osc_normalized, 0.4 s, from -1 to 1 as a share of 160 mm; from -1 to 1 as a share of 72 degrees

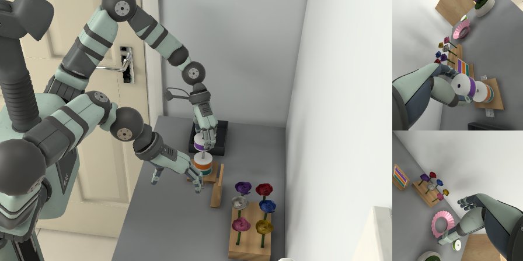R 411 -103 306, 0 0 -100, 100 0 0, 81, tips 13 -10 103, 18 89 104, 3 90 105, -11 90 102. L 465 233 141, 0 1 -100, -47 88 1, 48, tips 13 -10 104, 20 -70 106, 5 -70 105, -8 -36 47. Base. Camera 483 -871 1112, -3 76 -65, 100 4 1

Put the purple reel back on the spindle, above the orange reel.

[0.000, 0.000, 0.000, 0.000, 0.000, 0.000, -1.00, 0.000, 0.000, 0.000, 0.000, 0.000, 0.000, 0.000, 0.000, 0.000, 0.000, 0.000, 0.000, 0.003, -0.007, -0.092, 0.000, 0.000, 0.000, 0.17, 0.000, 0.000, 0.000, 0.000, 0.000, 0.000, 0.000, 0.000, 0.000, 0.000, 0.000, 0.000, 0.000, 0.000, 0.000]
